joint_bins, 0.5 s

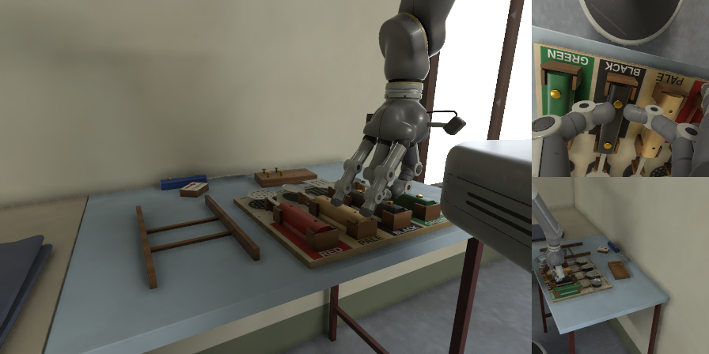R joints -10 12 10 141 -3 32 -117, 359 128 64, -5 6 -100, -56 82 8, 9, tips 0 -19 158, 30 111 168, 0 14 161, -30 110 168. Torso joints 718. Camera -166 371 248, 97 -2 -26, -3 -100 -2

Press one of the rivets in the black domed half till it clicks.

126 127 134 131 137 125 129 27 128 128 128 128 136 122 128 129 127 128 137 121 128
